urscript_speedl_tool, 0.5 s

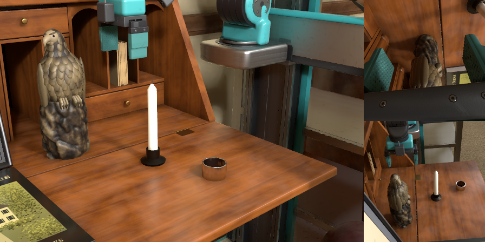R -119 173 906, 0 100 0, 65 0 -76, 94. Camera 375, 0 34 94, 100 -1 0

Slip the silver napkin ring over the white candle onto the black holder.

speedl(in_tool([0.009, 0.042, -0.011, 0.23, 0.05, -0.44]), a=5)
rq_move(0)
